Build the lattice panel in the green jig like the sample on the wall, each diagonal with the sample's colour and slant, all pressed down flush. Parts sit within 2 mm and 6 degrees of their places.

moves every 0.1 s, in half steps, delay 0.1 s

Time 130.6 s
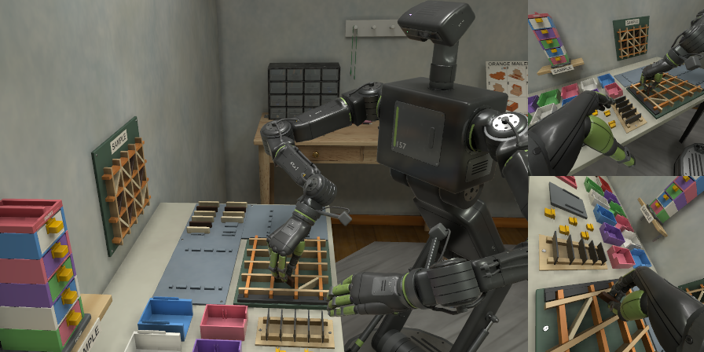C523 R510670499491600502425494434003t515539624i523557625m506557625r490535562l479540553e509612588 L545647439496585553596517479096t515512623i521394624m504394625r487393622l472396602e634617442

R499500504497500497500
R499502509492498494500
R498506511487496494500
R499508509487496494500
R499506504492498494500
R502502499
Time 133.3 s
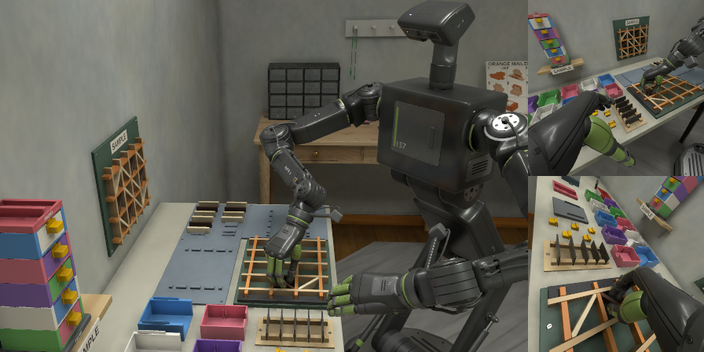C523 R510675500500599488426492433013t515534624i523562625m506562625r490536562l479540553e508618596 L545647439496585553596517479096t515512623i521394624m504394625r487393622l472396602e634617442

R494468524500496500500r500503503
R483476547500490500500l500500504
R471486574501482502500r500502502l500500502
R463494594501478502500l500500502
R460498603503478501500r500501501e498470609
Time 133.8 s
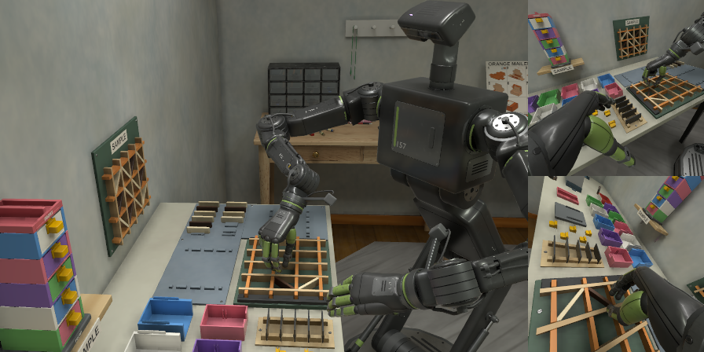C523 R506668508500599488431491428015t515532624i523562625m506562625r490539565l479539559e506612607 L545647439496585553596517479096t515512623i521394624m504394625r487393622l472396602e634617442

R460498601503478501500e506464606
R459498600501476502500e515466603
R459498600501476504500e522466598
R460500603503476503500
R462498601503478501500
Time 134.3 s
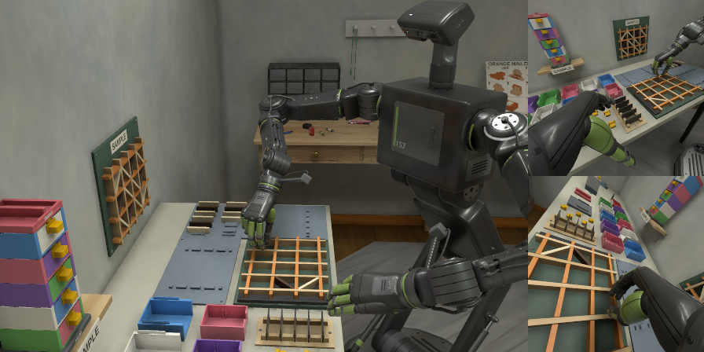C523 R496668533500599489447491416015t515532624i523562625m506562625r490540566l479539560e509603637 L545647440496585553596517479096t515512623i521394624m504394625r487393622l472396602e634617442

R460498601501478502500
R460500601501476504500
R460500601503476503500
R461498599503476501500
R463502598503476501500
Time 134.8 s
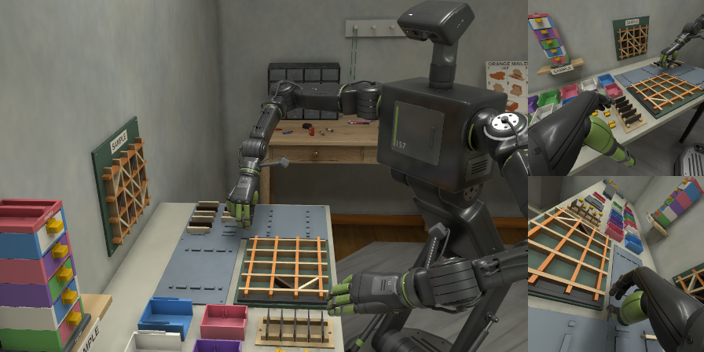C523 R484668564499600491468491406015t515532624i523562625m506562625r490540566l479539560e519597657 L545647440496585553596517479096t515512623i521394624m504394625r487393622l472396602e634617443

R464504596501476504500
R470508587501478504500
R473512573503480501500
R481514549503486501500
R489514529501492502500
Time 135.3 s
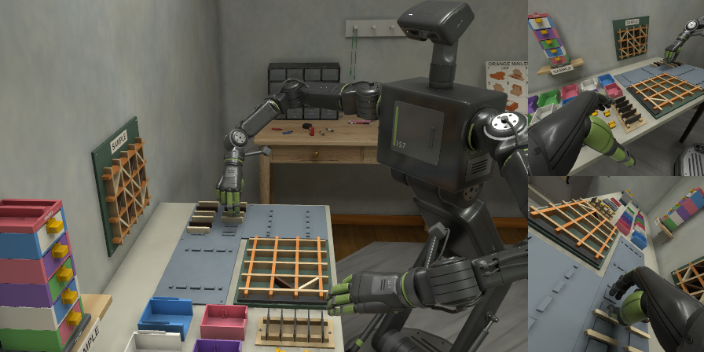C523 R474670588499600493487492401015t515532624i523562625m506562625r490540566l479539560e525597665 L545647440496585553596517479096t515512623i521394624m504394625r487393622l472396602e634617443

R496508514
R499500504500498500500
hold
hold
hold
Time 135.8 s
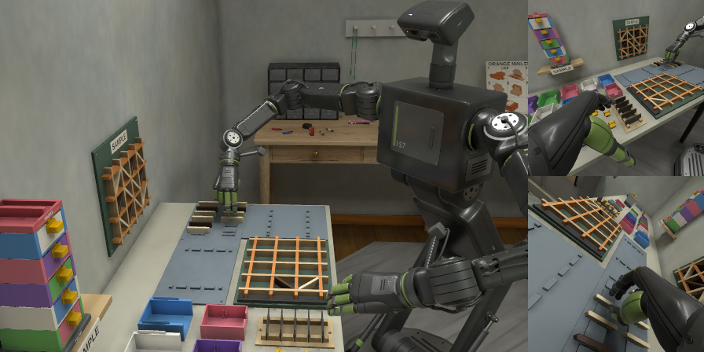C523 R472672592499600492491492401015t515532624i523562625m506562625r490540566l479539560e525598665 L545647440496585553596517479096t515512623i521394624m504394625r487393622l472396602e634617443

hold
R504498499
R506498498
hold
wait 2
R500508500
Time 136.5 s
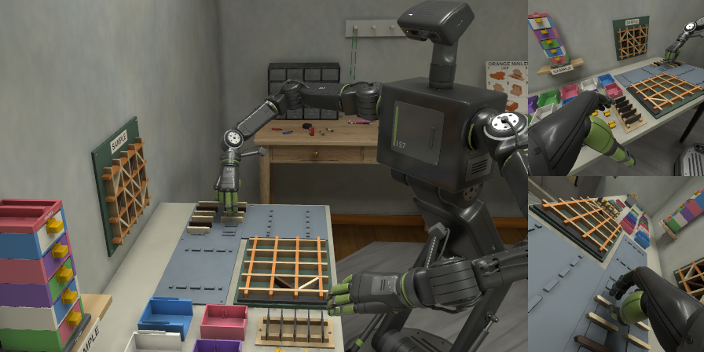C523 R473672592499600493492492401015t515532624i523562625m506562625r490540566l479539560e525598665 L545647440496585553596517479096t515512623i521394624m504394625r487393622l472396602e634617443

R500518500
R499520498
R500518500
R503512501
R503506501
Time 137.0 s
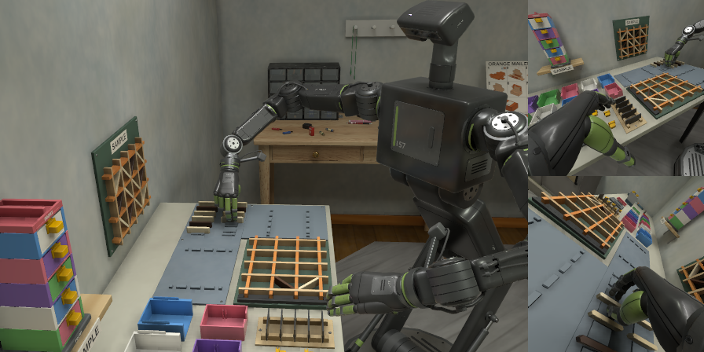C523 R472677592499600493491493401015t515532624i523562625m506562625r490540566l479539560e524599663 L545647440496585553596517479096t515512623i521394624m504394625r487393622l472396602e634617443

R502502499
hold
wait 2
Rt500505500i500496500m500496500
hold
Ri500496500m500496500
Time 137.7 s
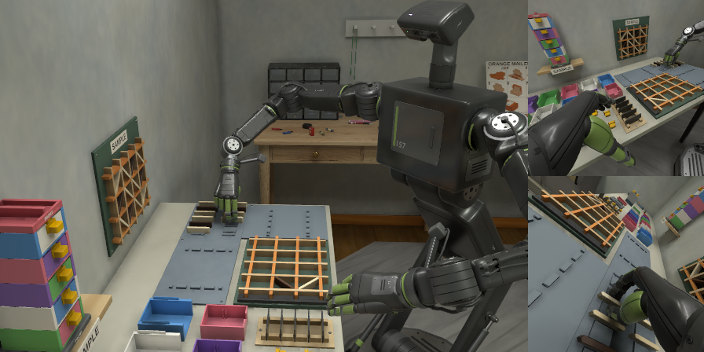C523 R472678592499600493491492401014t515533624i523561625m506561625r490540566l479539560e524600663 L545647440496585553596517479096t515512623i521394624m504394625r487393622l472396602e634617443

Rt500504500i500496500m500496500
Rt500504500i500496500m500496500
Rt500500499i500499500m500499500
R503498501t501507498i499498499m500498499r500501499l500500499
Rt501513495i499495498m500495497r500500497l501500497
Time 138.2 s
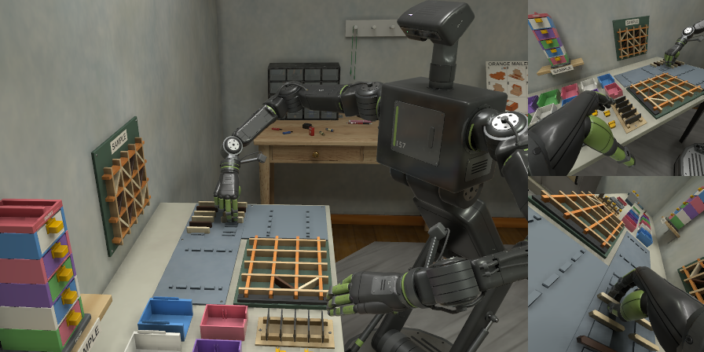C523 R472678592499600492491492401006t515536625i524557626m506557626r490540566l479539560e524600663 L545647440496585553596517479096t515512623i521394624m504394625r487393622l472396602e634617443

Rt502518494i499492497m499493496
Rt501516494r500500497l501501497
Rm499492496r500500497l501500497
Ri498492497r500500497l500500498
Rr500500497l500500498
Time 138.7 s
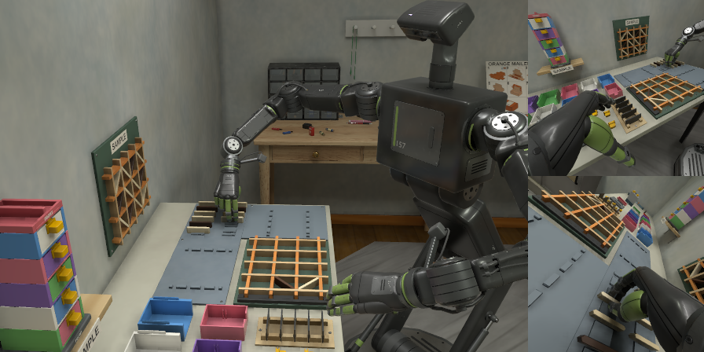C523 R472678592499600493491492401003t515538624i524556625m506556625r491540562l479539555e524600663 L545647440496585553596517479096t515512623i521394624m504394625r487393622l472396602e634617443

hold
Rr499501498l500501498
Rr499498501
hold
hold
Rr500499502
Rr500499502
Rr500499502
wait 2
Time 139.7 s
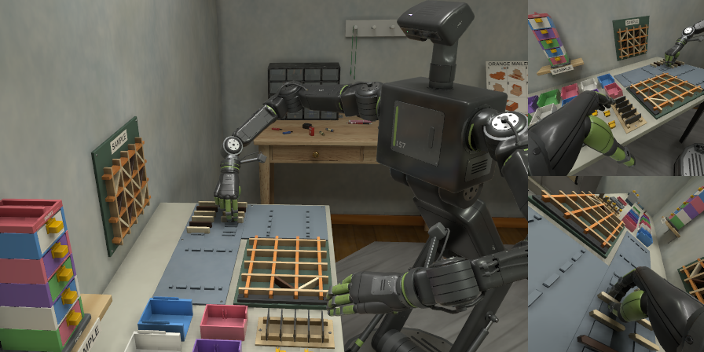C523 R472678592499600493491492401003t515538624i524556625m506556625r490537562l479540552e524600663 L545647440496585553596517479096t515512623i521394624m504394625r487393622l472396602e634617443

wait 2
R502490499
R502478499
R503466501
R504462499500502500500
R505462479501506502500e501486504
R512468455501510502500e494486496
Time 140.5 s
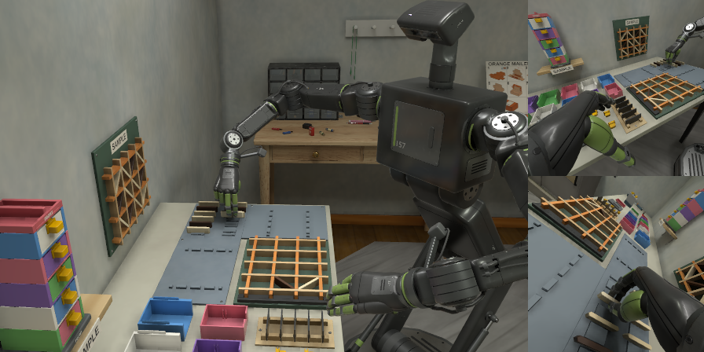C523 R473672592499600493491492401003t515538624i524556625m506556625r490537562l479540552e525598665 L545647440496585553596517479096t515512623i521394624m504394625r487393622l472396602e634617443

R519480429503516501500e483492483
R525494410503522501500e472494470
R526498401501524502500e466498459
R526496401501526502500e464500453
R527496403501526502500e460500442
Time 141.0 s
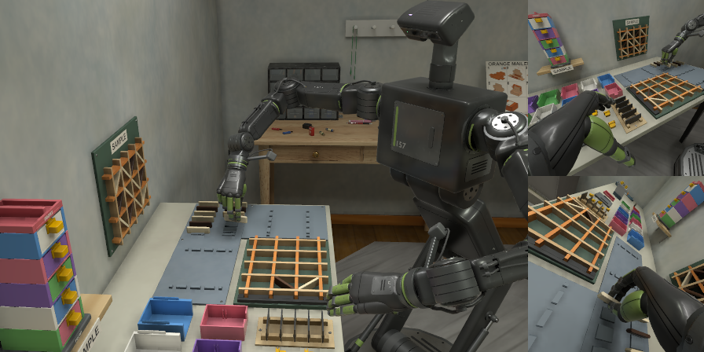C523 R477668572496600495475494403003t515538624i524556625m506556625r490537562l479540552e520596659 L545647440496585553596517479096t515512623i521394624m504394625r487393622l472396602e634617443

R527496403499526503500e460502436
R526498401501526502500
R525498402501526502500
R525496402501526502500
R525498404501526502500
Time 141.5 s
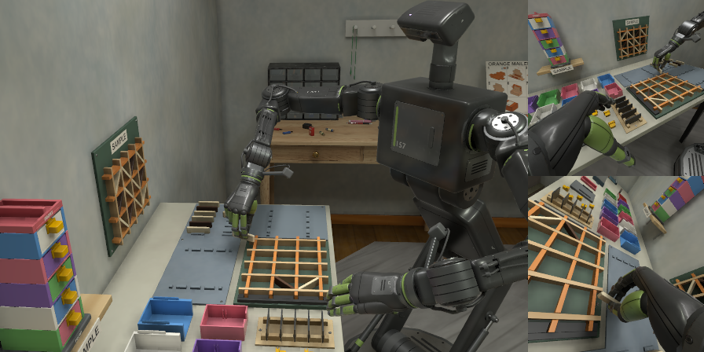C523 R484668545494600497454495412003t515538624i524556625m506556625r490537562l479540552e509598640 L545647440496585553596517479096t515512623i521394624m504394625r487393622l472396602e634617442

R525498404501526502500
R527498403499524503500e484520391
R526496401499524504500e491514386
R525496404501524504500e501516383
R523498415501522502500e509514393
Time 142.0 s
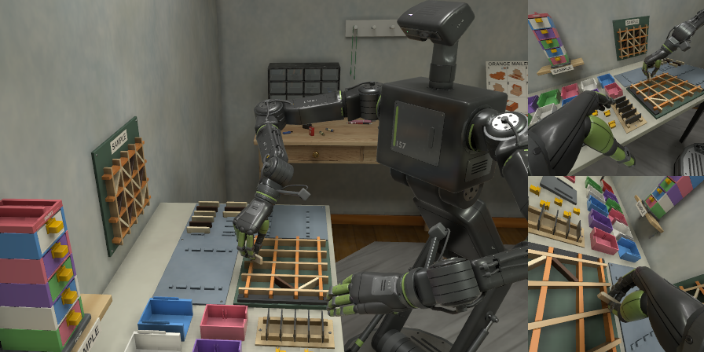C523 R491668518492600499434494425003t515538624i524556625m506556625r490537562l479540552e504604612 L545647440496585553596517479096t515512623i521394624m504394625r487393622l472396602e634617442

R520500431501518502500
R514506455501512502500
R508510474500508500500
R503508490
hold
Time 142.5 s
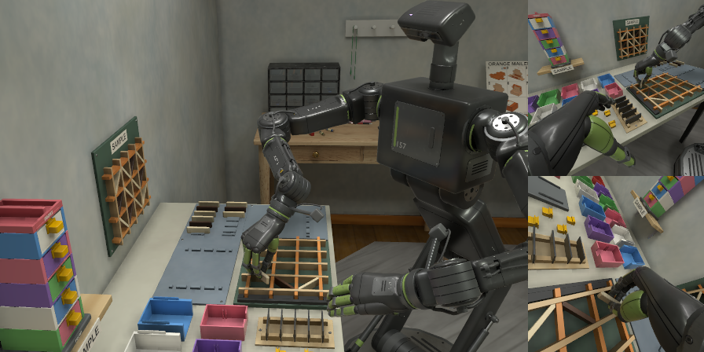C523 R495670501492600502424495435003t515538624i524556625m506556625r490537562l479540552e507607592 L545647439496585553596517479096t515512623i521394624m504394625r487393622l472396602e634617442

R501498502498500501500
hold
hold
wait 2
R499498504
R498498507
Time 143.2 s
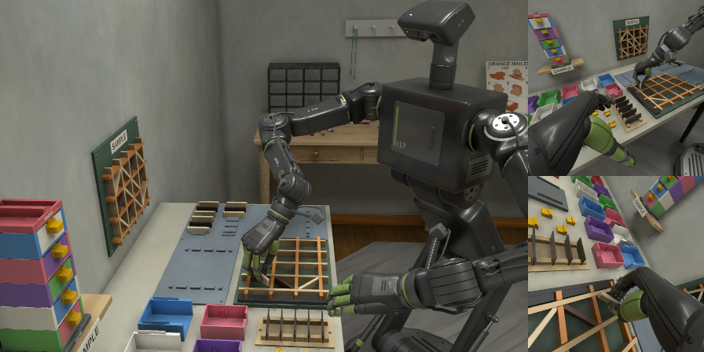C523 R495670500491600501424494436003t515538624i524556625m506556625r490537562l479540552e507608591 L545647439496585553596517479096t515512623i521394624m504394625r487393622l472396602e634617442

hold
hold
hold
R501500502498500501500
R501504504496498501500
R502508506494496502500
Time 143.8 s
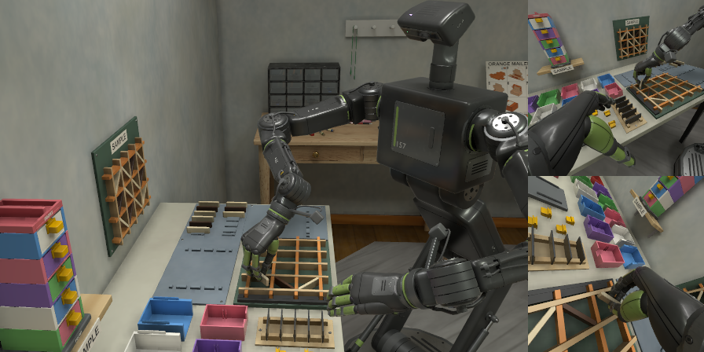C523 R495670501491600501424494436003t515538624i524556625m506556625r490537562l479540552e507608592 L545647439496585553596517479096t515512623i521394624m504394625r487393622l472396602e634617442

R501506504
R503502501
R504500499
R504500499
R502502499
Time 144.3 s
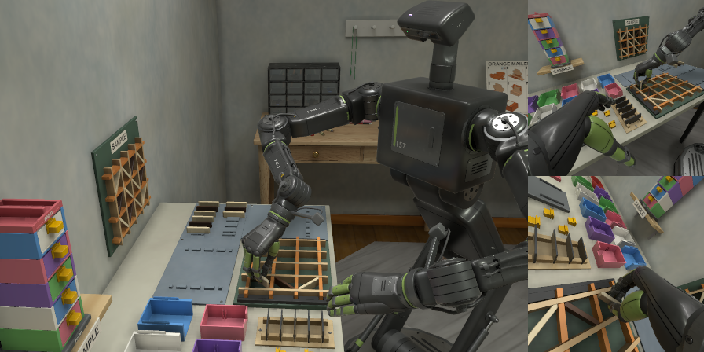C523 R495672501490600498425492435003t515538624i524556625m506556625r490537562l479540552e507609593 L545647440496585553596517479096t515512623i521394624m504394625r487393622l472396602e634617442

R501504502497500499500
R499506504494500496500
R498508507492500494500
R499508504494500496500
R499508504497500497500
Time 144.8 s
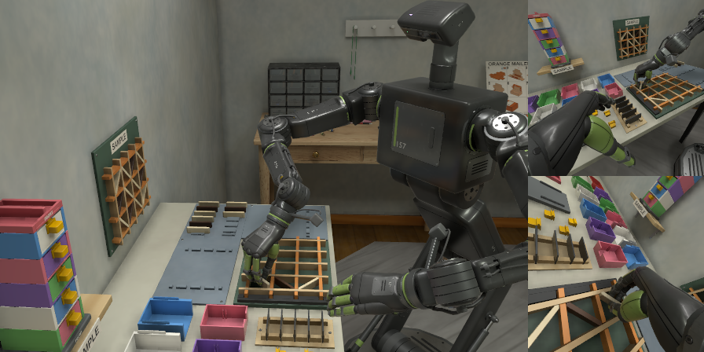C523 R495674500493600495425491435003t515538624i524556625m506556625r490537562l479540552e507611594 L545647439496585553596517479096t515512623i521394624m504394625r487393622l472396602e634617442

R501508502
R499510503
R501508502
hold
hold
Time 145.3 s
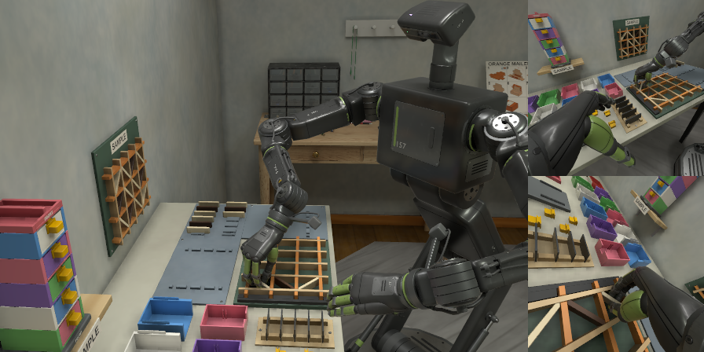C523 R495677500494600494425491435003t515538624i524556625m506556625r490537562l479540552e507613595 L545647439496585553596517479096t515512623i521394624m504394625r487393622l472396602e634617442

R501498504t501512496i499494498m500494497r500499501
Rt500505499i500498499m500498499
R501496502t500499500i500501500m500501500r500501500
R501492502t500497500i500503500m500503500r500501499
R501486502t500496500i500504500m500504500
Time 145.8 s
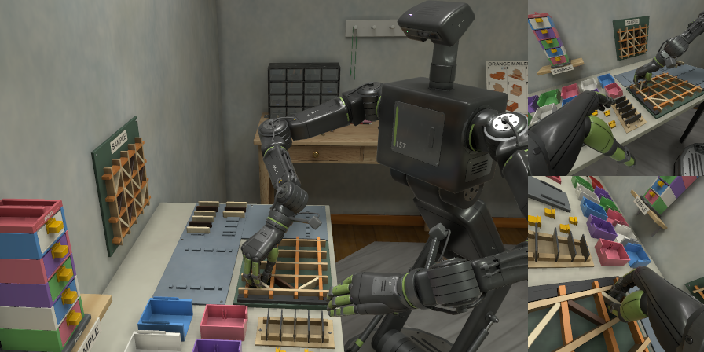C523 R495677501494600494425491435005t515537624i524557625m506557625r490536563l479540552e507613595 L545647439496585553596517479096t515512623i521394624m504394625r487393622l472396602e634617442

R499478504e496484499
R499470504i500503500r500501501l500499502e494478502
R499464504t500498500m500501500l500498503
R497470522499496498500r500501501l500499505
R493478545499490498500r500501501
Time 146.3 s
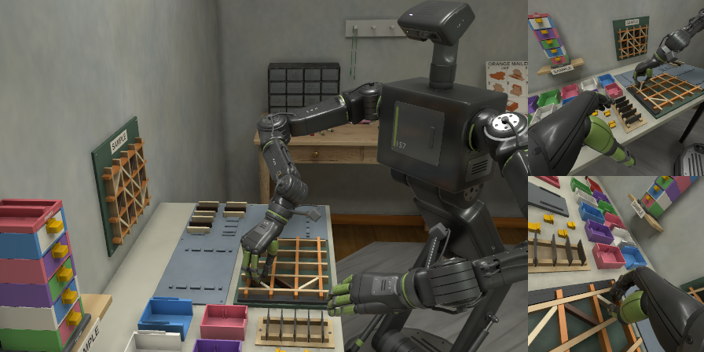C523 R495671501494600494425491435014t515533624i524562625m506561625r490537563l479539554e506609596 L545647439496585553596517479096t515512623i521394624m504394625r487393622l472396602e634617442

R483488572500486500500r500501501l500501503
R481496590500482500500r500501501l500500502e493482594
R481500600500478500500r500501501e499478604
R481498600500478500500r500501501
R480498598500478500500r500501501
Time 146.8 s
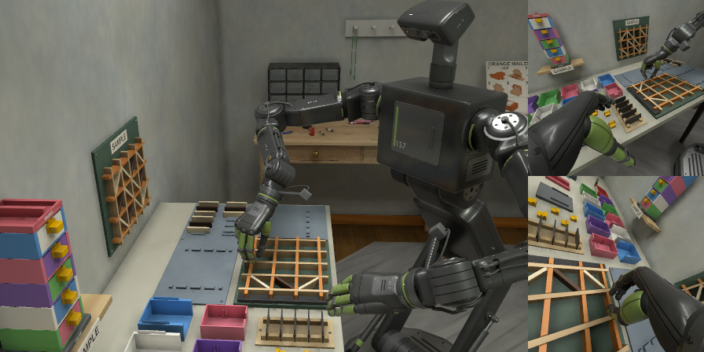C523 R491668520495600493435491425015t515532624i524562625m506562625r490539565l478539559e504604618 L545647440496585553596517479096t515512623i521394624m504394625r487393622l472396602e634617442

R480498598502478499500r500501501
R480500598502478499500
R479498597500478500500
R480498598500478500500e534472577
R480498598502480499500e535472568
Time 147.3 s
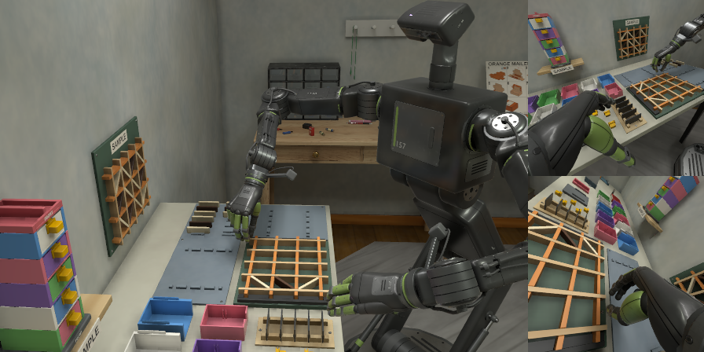C523 R486668544496600492450491414015t515532624i524562625m506562625r490540566l478539559e511599644 L545647440496585553596517479096t515512623i521394624m504394625r487393622l472396602e634617442

R477498597502480499500e537482563
R479500597500478500500e537490555
R482500598501476502500
R481498596503476501500
R481500596502476499500
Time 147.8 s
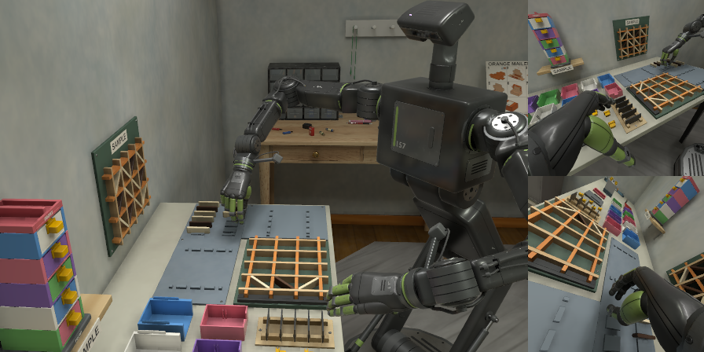C523 R480668571497600492468491406015t515532624i524562625m506562625r490540566l478539559e522594661 L545647440496585553596517479096t515512623i521394624m504394625r487393622l472396602e634617442

R482504593500478500500
R483508584500480500500
R487512570500482500500
R492514550500488500500
R496512529503494501500
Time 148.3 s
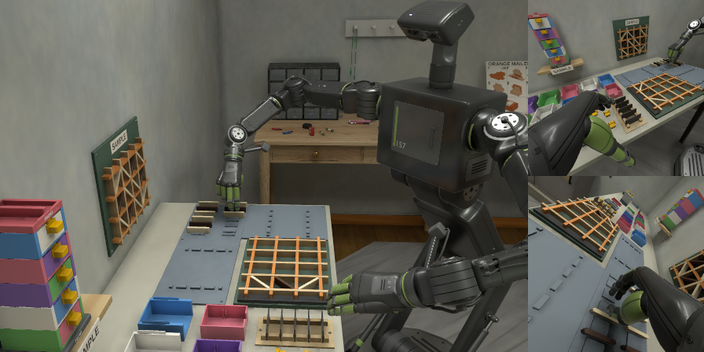C523 R474670597498600492488492401015t515532624i524562625m506562625r490540566l478539559e529595668 L545647440496585553596517479096t515512623i521394624m504394625r487393622l472396602e634617443

R498506513503496501500
hold
R502498499500500500500
hold
R503500501
R504508499
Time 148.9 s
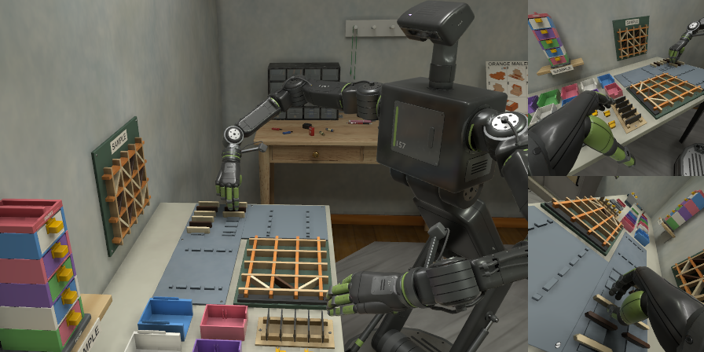C523 R473672601498600493491492401015t515532624i524562625m506562625r490540566l478539559e529596668 L545647440496585553596517479096t515512623i521394624m504394625r487393622l472396602e634617443

R504518499
R504522499
R502518499
R502512499
R502506499
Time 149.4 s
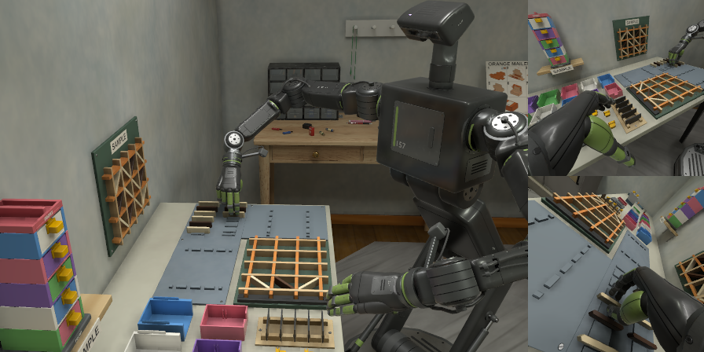C523 R473677601498600493491493401015t515532624i524562625m506562625r490540566l478539559e528597667 L545647440496585553596517479096t515512623i521394624m504394625r487393622l472396602e634617443

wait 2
R503498501
hold
Rt500504500i500495500m500496500
hold
Rt500504500i500495500m500495500
Rt500504500i500495500m500495500
